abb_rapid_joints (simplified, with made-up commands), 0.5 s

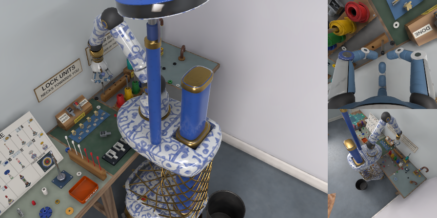R joints -3 33 -12 113 11 35 -45, 480 -58 155, 0 -1 -100, 89 46 0, 23, tips 0 -20 133, 17 10 133, -17 10 133. Torso joints 584. Base. Camera -625 876 1376, 40 -56 -72, -81 -58 0
MoveAbsJ [-2.5,32.6,-12.5,113.2,11.0,35.4,-44.6], v10, fine, tool0;
g_MoveTo 23.2;
Set_thumb [0.0,-19.5,132.6];
Set_index [17.0,9.5,132.5];
Set_middle [-17.2,9.7,132.7];
Set_torso [584.5];
Set_base [0.0,0.0,0.0];

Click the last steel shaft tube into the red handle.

MoveAbsJ [-2.0,34.1,-11.8,113.4,11.6,33.6,-45.2], v20, fine, tool0;
g_MoveTo 23.4;
Set_thumb [0.0,-19.0,132.4];
Set_index [17.2,9.3,132.7];
Set_middle [-17.4,9.9,132.9];
Set_base [-0.1,0.2,0.0];
